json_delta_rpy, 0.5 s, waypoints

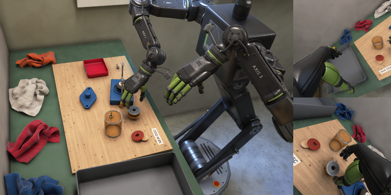R 464 37 105, 2 1 -100, 95 31 2, 63, tips 15 8 124, 24 86 126, 7 86 126, -10 40 66, -21 39 60. L 401 304 372, 0 0 -100, -100 0 0, 96, tips 15 12 123, 21 -106 124, 4 -106 125, -13 -107 122, -28 -104 102. Base. Camera 778 849 926, -31 -67 -67, -94 34 9

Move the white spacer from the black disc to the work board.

{"right": {"position": {"x": 3.6, "y": -62.2, "z": 92.2}, "rotation": {"roll": -0.2, "pitch": 0.2, "yaw": 0.1}, "thumb": {"thumb_x": 0.1, "thumb_y": -0.3, "thumb_z": 0.1}, "index": {"index_x": -0.1, "index_y": 0.5, "index_z": 0.0}, "middle": {"middle_x": 0.0, "middle_y": 0.7, "middle_z": 0.0}, "ring": {"ring_x": 0.0, "ring_y": 0.0, "ring_z": -0.4}, "little": {"little_x": -0.2, "little_y": 0.0, "little_z": -0.3}}, "left": {"position": {"x": -0.3, "y": -0.5, "z": -0.1}}, "base": {"forward": -0.2, "left": 0.1, "turn_left": 0.0}}
